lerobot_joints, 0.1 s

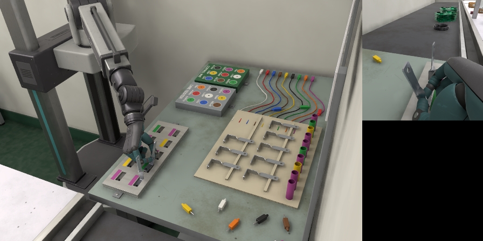R joints 39 73 37 -28 -23 85, 566 -431 822, 62 -4 -79, -2 -100 3, 0, tips 18 41 103, 20 52 102, 7 33 70, -8 29 64, -17 31 57. Torso joints 619. Base. Camera 1035 -1060 1517, -40 71 -57, 89 45 -7
{"j1.pos": 39.2, "j2.pos": 72.9, "j3.pos": 37.5, "j4.pos": -27.7, "j5.pos": -23.5, "j6.pos": 85.0, "grip.pos": 0, "thumb_x.pos": 18.0, "thumb_y.pos": 40.5, "thumb_z.pos": 103.1, "index_x.pos": 20.0, "index_y.pos": 51.8, "index_z.pos": 101.8, "middle_x.pos": 6.9, "middle_y.pos": 32.7, "middle_z.pos": 69.9, "ring_x.pos": -7.6, "ring_y.pos": 29.0, "ring_z.pos": 64.0, "little_x.pos": -17.3, "little_y.pos": 31.4, "little_z.pos": 56.7, "t1.pos": 618.5, "forward.pos": 0.0, "left.pos": 0.0, "turn_left.pos": 0.0}

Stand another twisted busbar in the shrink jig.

{"j1.pos": 39.0, "j2.pos": 72.9, "j3.pos": 39.8, "j4.pos": -28.0, "j5.pos": -23.5, "j6.pos": 85.3, "grip.pos": 0, "thumb_x.pos": 21.0, "thumb_y.pos": 51.6, "thumb_z.pos": 96.2, "index_x.pos": 21.1, "index_y.pos": 43.6, "index_z.pos": 96.5, "middle_x.pos": 6.9, "middle_y.pos": 32.8, "middle_z.pos": 69.9, "ring_x.pos": -7.8, "ring_y.pos": 29.1, "ring_z.pos": 62.8, "little_x.pos": -16.5, "little_y.pos": 30.9, "little_z.pos": 58.0, "t1.pos": 618.5, "forward.pos": -0.1, "left.pos": 0.2, "turn_left.pos": 0.0}
